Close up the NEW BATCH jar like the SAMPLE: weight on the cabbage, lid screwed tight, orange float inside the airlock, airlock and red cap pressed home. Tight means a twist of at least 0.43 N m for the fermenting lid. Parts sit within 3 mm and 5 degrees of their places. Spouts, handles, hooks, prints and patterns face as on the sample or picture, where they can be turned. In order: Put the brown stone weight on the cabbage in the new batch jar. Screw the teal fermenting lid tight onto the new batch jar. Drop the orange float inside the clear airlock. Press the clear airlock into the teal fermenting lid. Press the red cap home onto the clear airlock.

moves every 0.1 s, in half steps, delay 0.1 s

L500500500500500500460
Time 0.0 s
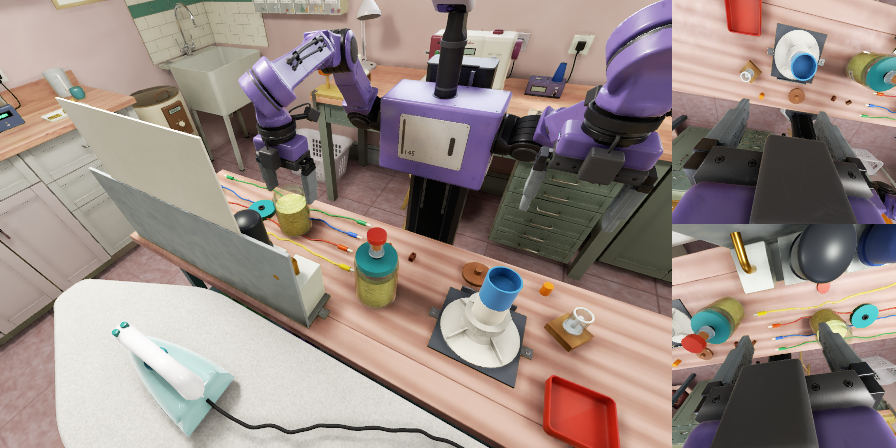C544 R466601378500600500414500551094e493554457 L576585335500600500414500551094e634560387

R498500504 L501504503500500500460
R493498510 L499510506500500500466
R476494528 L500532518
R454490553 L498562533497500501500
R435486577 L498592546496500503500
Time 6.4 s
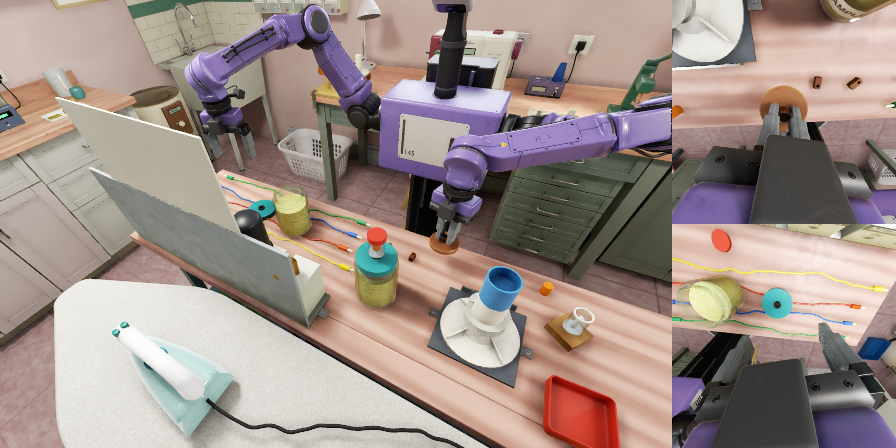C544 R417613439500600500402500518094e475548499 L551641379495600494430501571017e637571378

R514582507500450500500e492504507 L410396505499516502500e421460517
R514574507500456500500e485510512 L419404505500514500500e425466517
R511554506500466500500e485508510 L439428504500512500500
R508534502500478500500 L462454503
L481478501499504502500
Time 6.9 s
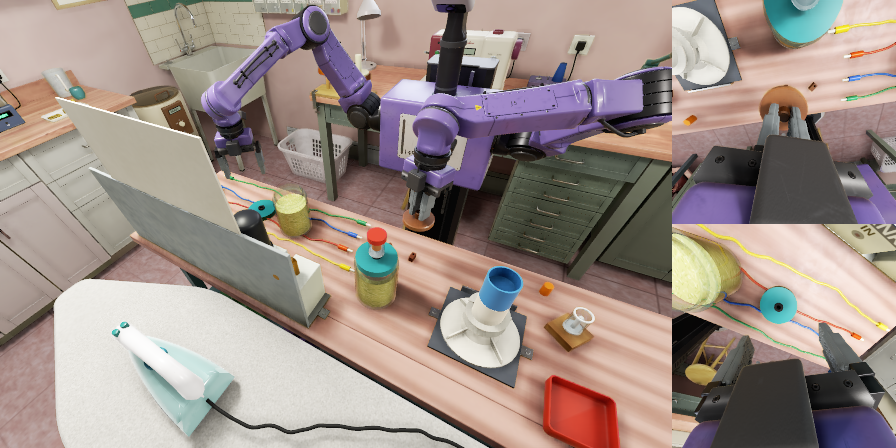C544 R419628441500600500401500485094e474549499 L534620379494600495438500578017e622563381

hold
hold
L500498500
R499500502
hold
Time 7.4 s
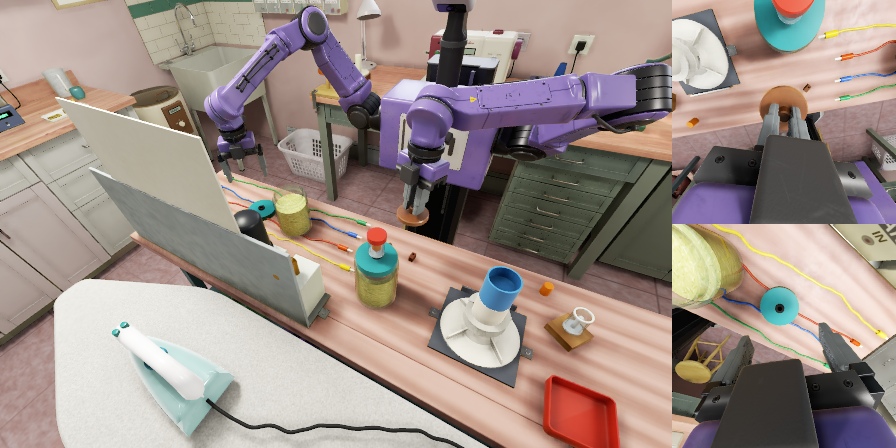C544 R420630441500600500402500480094e473549500 L532618379493600495439500579017e620562382

hold
hold
R502500496 B500500499
L499500502 B500500497
R501500494500498500500 L496500503500502500500 B500500494
R501500494 L494500503 B500500492
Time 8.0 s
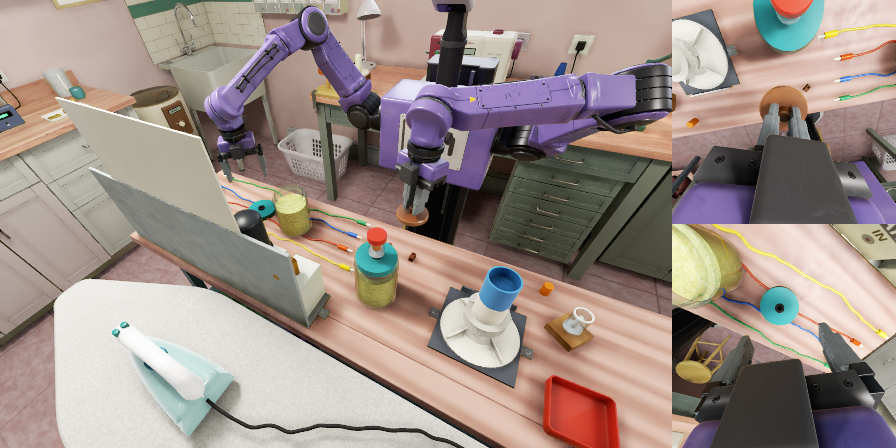C544 R420630441500600500402500481094e473549500 L531618380493600495440500580017e619562382

R503500490 L491498504 B500500490
R504500484500496500500 L491498504500502500500 B500500488
R507498479 L491498504 B500500486
R508498472500494500500 L491500504500504500500 B500500484
R510500469498494499500 L491500504 B500500483
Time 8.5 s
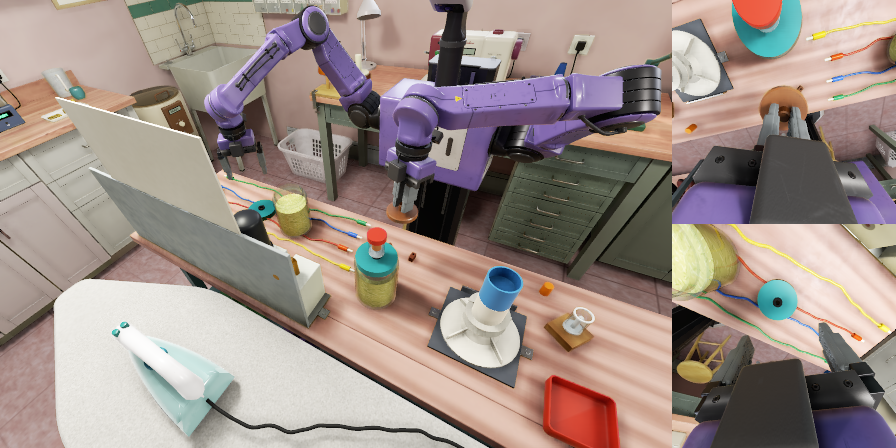C544 R419630445500600501402500483094e474549502 L525618382493600495444500583017e614562380

R510502464498492499500 L493500505 B500500481
R511500458500492500500 L494498503500502500500 B500500480
R511500454500492500500 L494498503 B500500479
R513498448500492500500 L495498502500502500500 B500500478
R514500447500490500500 L496500503 B500500476
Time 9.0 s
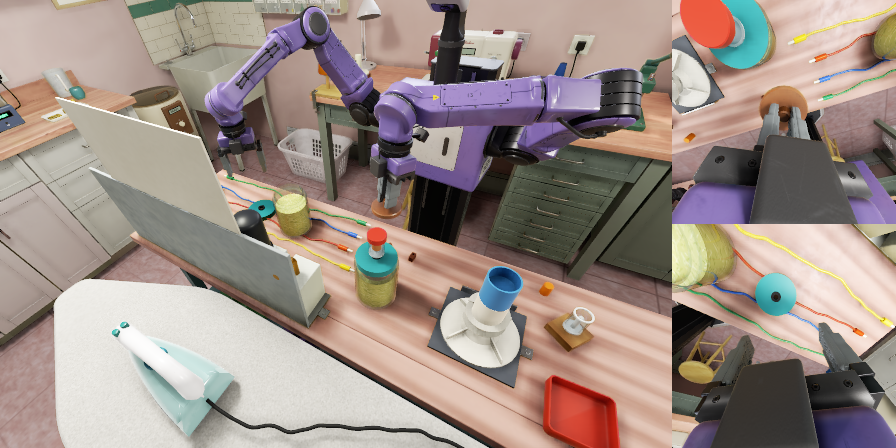C544 R418630448500600500401500485094e474550504 L516618387492600496452500588017e603562378

R514500442499490502500 L495500504 B500500475
R514500442500488500500 L495500504500502500500 B500500475
R515498438499488502500 B500500476
R516500434500488500500 B500500475
R516500434498488499500 B500500475
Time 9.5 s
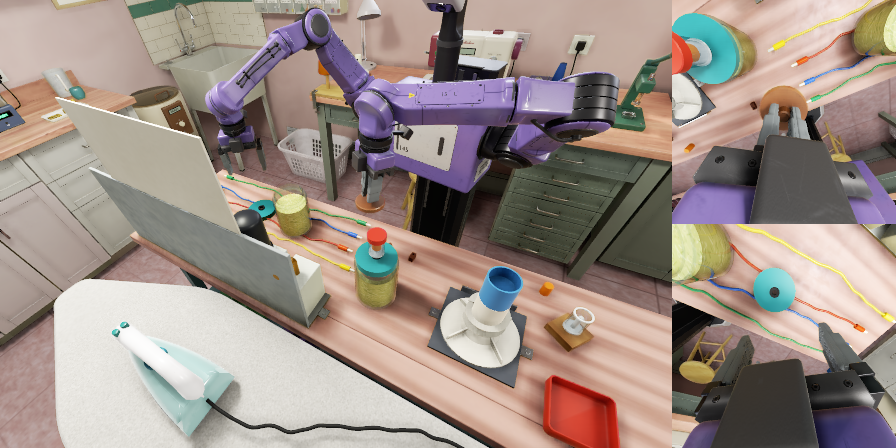C544 R418630450500600501401500486094e475551506 L507618393492600497461500592017e593562376

R516500434498488499500 B500500475
R514500435498488499500 B500500476
R516500434500488500500 L502498501 B500500477
R516500434500488500500 L503498499 B500500478
R516500434500488500500 L504498497 B500500479
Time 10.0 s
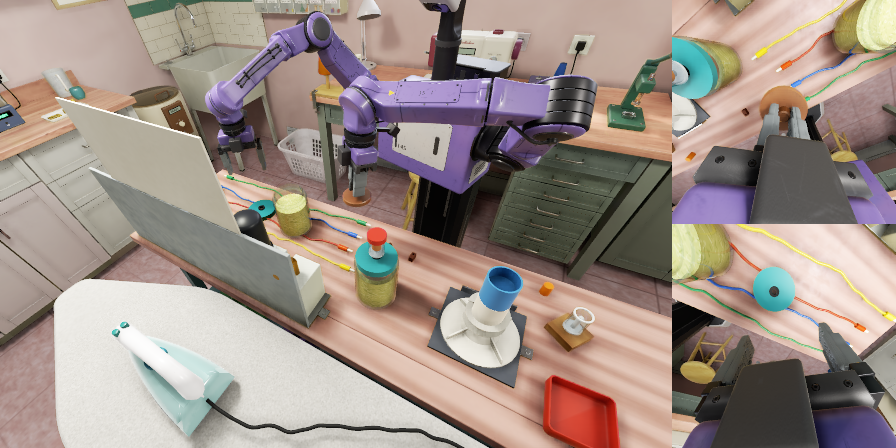C544 R418630450500600500401500486094e476553506 L500618399492600497469500595017e585562375

R514500439500488500500 L504498497500498500500 B500500479
R513500441499490502500 L504498497 B500500481
R513500446499490502500 L504500497 B500500483
R512500447499490502500 L505500496500498500500 B500500485
R513498450500490500500 L505500494 B500500486
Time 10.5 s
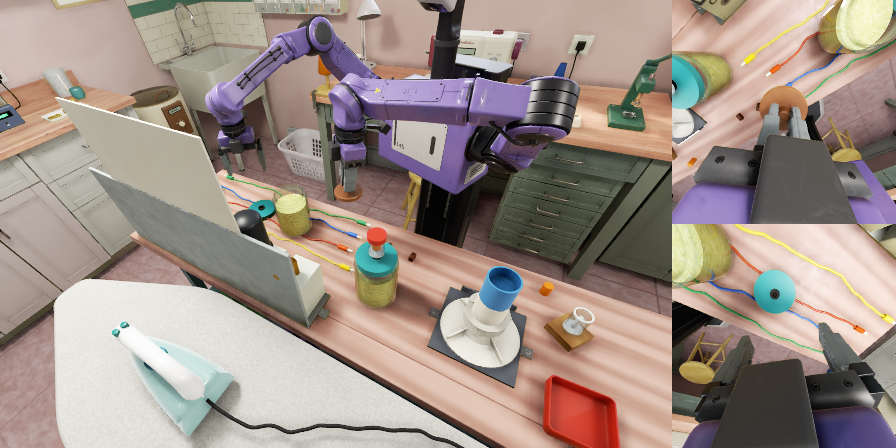C544 R418630449500600500401500485094e477556505 L495618404492600498475500597017e577562374

R512498455498492499500 L505498494 B500500488
R510500460498494499500 L507498495500498500500 B500500490
R510500464500494500500 L508498493 B500500493
R507500470500494500500 L508498493500496500500 B500500495
R507500474 L509498491 B500500497
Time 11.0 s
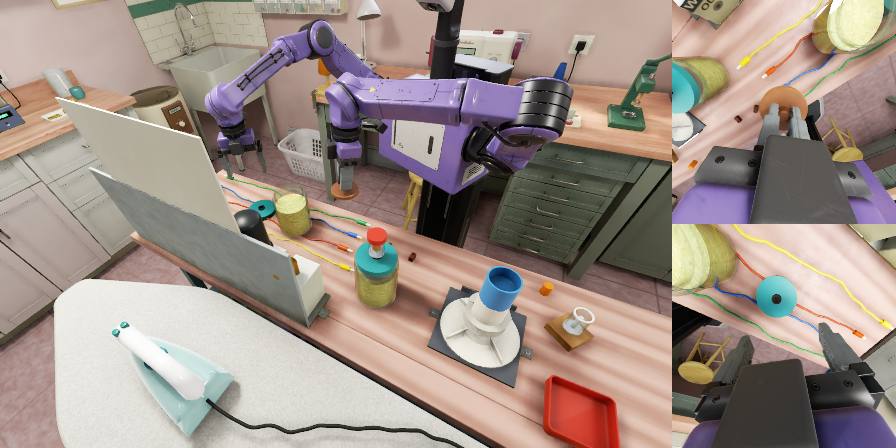C544 R418630446500600500401500484094e477557503 L493618406492600498477500597017e575562373

R506498480500496500500 L508500493
R505500487 L507500495500498500500
R503500490500498500500 L505500496
R502500492 L505498496500498500500
hold
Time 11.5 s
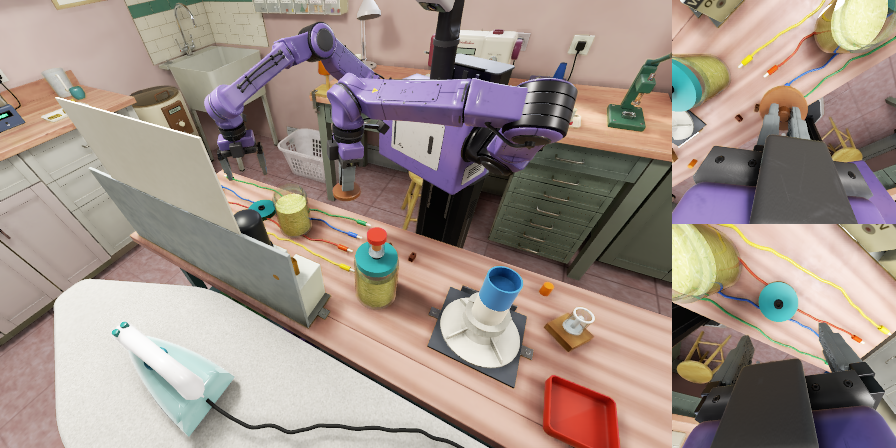C544 R419630443500600500402500482094e477558501 L494618405492600498476500597017e576562373

hold
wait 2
R500502500500498500500 L494498503500502500500
R500504500500494500500 L483498507
R503514499500482500500 L454498519500508500500
R503524499500470500500 L423496530500514500500
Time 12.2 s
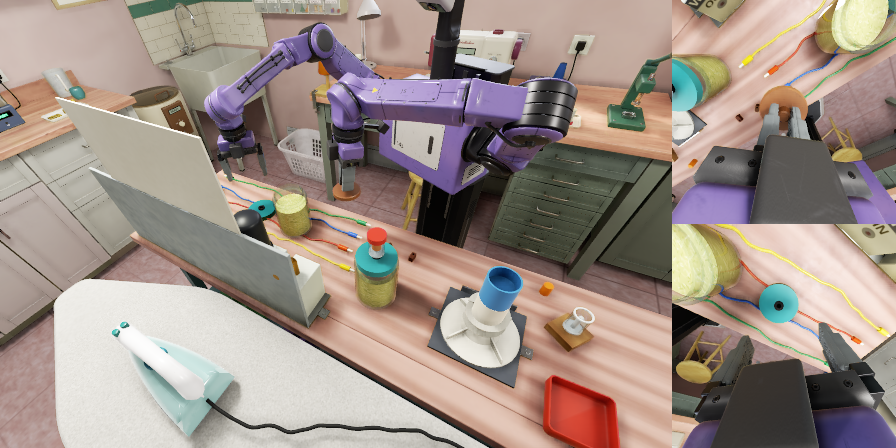C544 R419631442500600500402500480094e477559501 L493617405492600498476500597017e574562374

R503532499500460500500 L395496542500520500500e401514547
R503536499500454500500 L377496549499522502500e388524559
R505538498500450500500 L369496551501522503500e382534569
R506540497500450500500 L369498551501522503500e384542579
R506540497500450500500 L377502551501522503500
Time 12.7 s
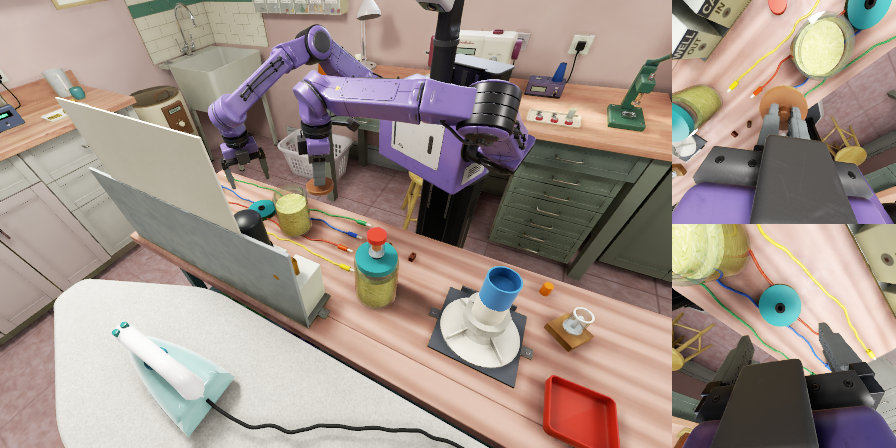C544 R420637442500600500412500453094e474561502 L471617413492600499489500599017e552566386

R505540498500450500500 L388508545499520502500
R505540498500448500500 L419520534499516502500
R505538498498448499500 L450528521
R506538497500450500500 L477526509
R507538495500450500500 L492518503
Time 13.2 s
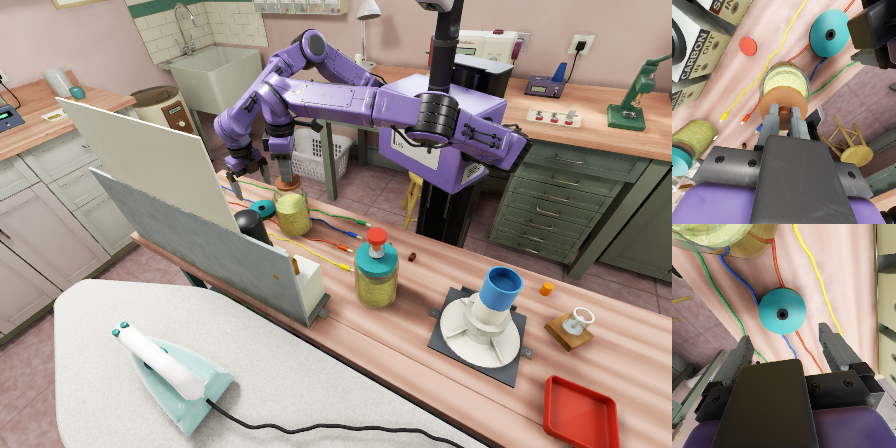C544 R421645442500600500432500427094e471564504 L454619420492600500500500600017e539574398

R506540497500452500500
R505542498500454500500
R504546500498464499500
R503546499498474499500
R503538499500486500500
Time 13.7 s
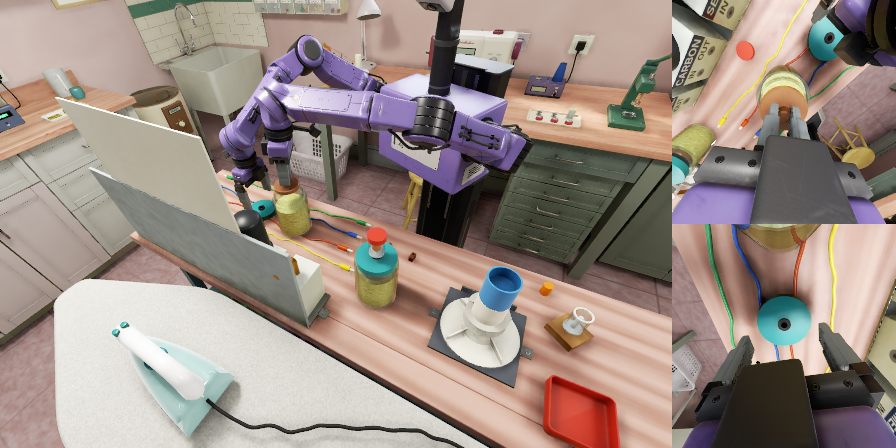C544 R422653441500600500459500409094e467568505 L453622420491600500501500600017e538575398

R501526498
hold
R500506500
hold
hold
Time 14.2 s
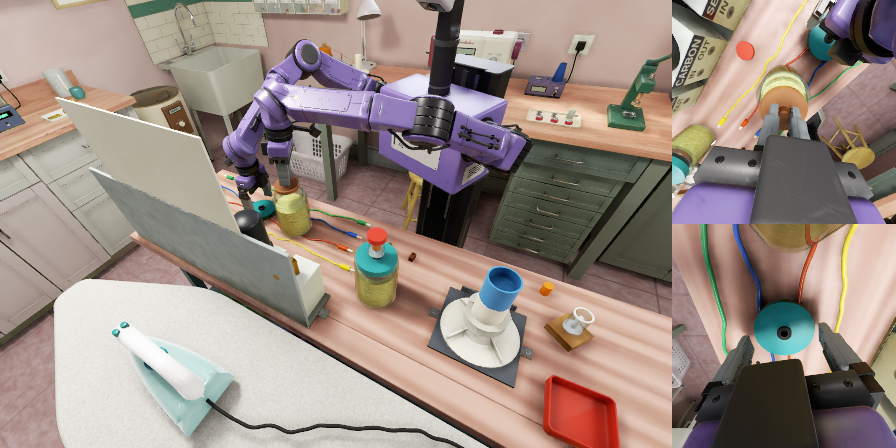C544 R422658441500600500465500406094e466570504 L453622420491600500501500600017e538575398

hold
R500502500 L502502501
R502506501 L502510501
R502514501 L503524499
R502522501 L501538498
R500526500 L501552498e499518481
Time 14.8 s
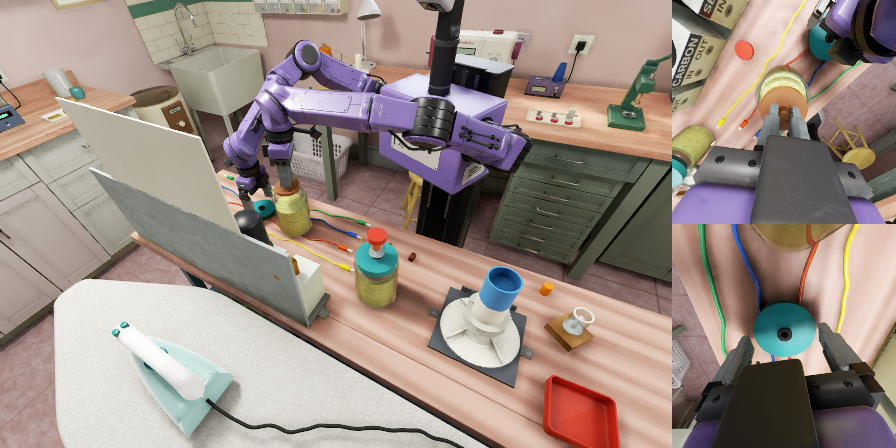C544 R422660441500600500465500406094e466570504 L453624420491600500501500600017e538575398

R501526498 L500558500e497522480
R500522500 L500556500
R500514500 L500546500
L500532500
R502502501499500502489 L502518501
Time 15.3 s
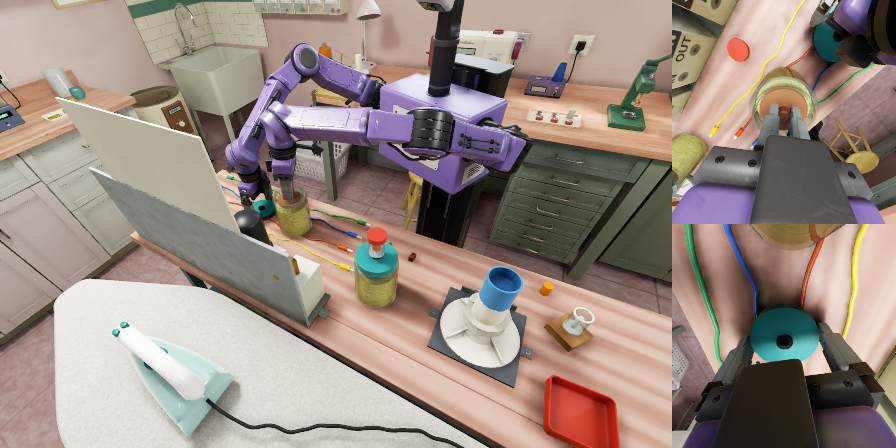C544 R422664441500600500465501406094e465572503 L453635420492600500501500600017e538579394

R502502501
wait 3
R500504500500500500490
hold
hold
L500500500500500500510
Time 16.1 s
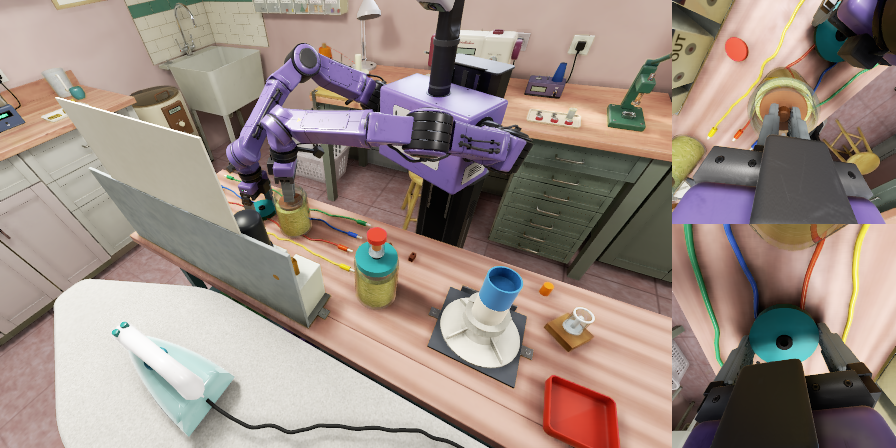C544 R422664441500600500465500406090e465572503 L453636420491600500501500600017e537579394

L500500500500500500509
hold
hold
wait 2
R501498498 L500496500500500500516
R501488498500498500500 L500488500
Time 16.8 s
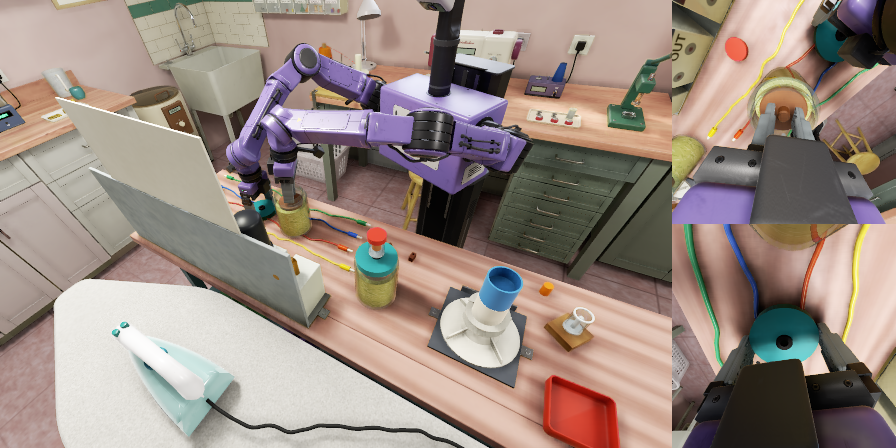C544 R422664441500600500465500406090e465572503 L453636420491600500501500600026e538579394

R505462496500492500500 L500466500
R508432493500482500500 L502446501501500503500
R515402490498472499500 L512438506501496512500
R520384488500462500500 L528446512501494521540
R524374485500456500500 L543464518499488531540e570446449
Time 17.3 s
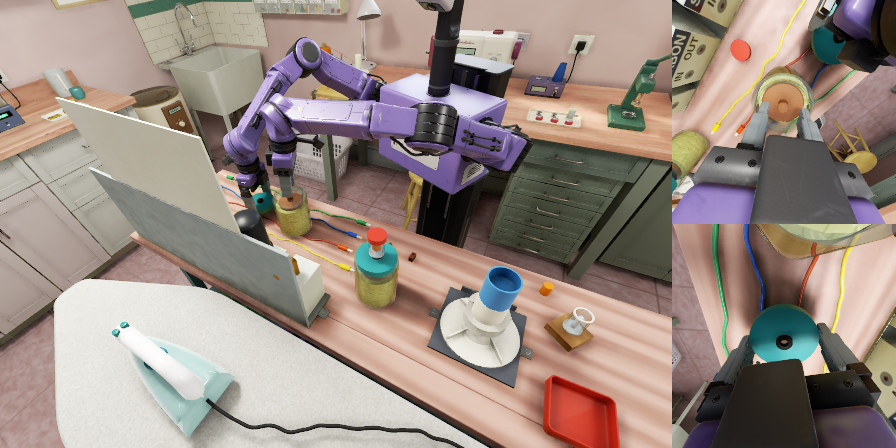C544 R424651439500600500477500403090e467567506 L454628421487599500499500600072e541574393

R526370484500452500500 L557482521497486539522e585444441
R527370483500452500500 L564492524497484544500e594444445
R531376480500452500500 L565498527497484548500e596442460
R544398471500452500500 L559508524497484548500e586446477
R560424459500452500500 L548520521495484549500e570450496
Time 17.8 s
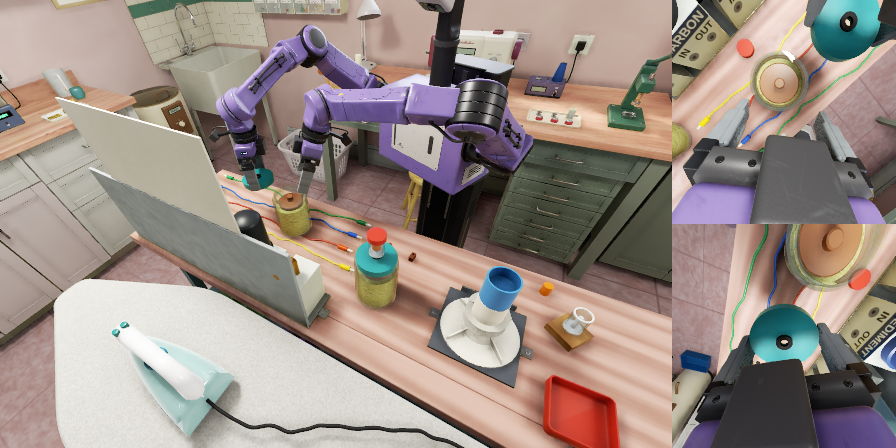C544 R429628436500600500507500400090e471562508 L464625425461592495489501599094e555564385

R579454444500452500500 L530536511493484548500
R593480434500452500500 L515548506493486548500
R599498432501454498500 L506558501491486547500e504468545
R592508437501460498500 L503560499489486546500e483480550
R567520454501470498500 L501560498488486548500e463496549
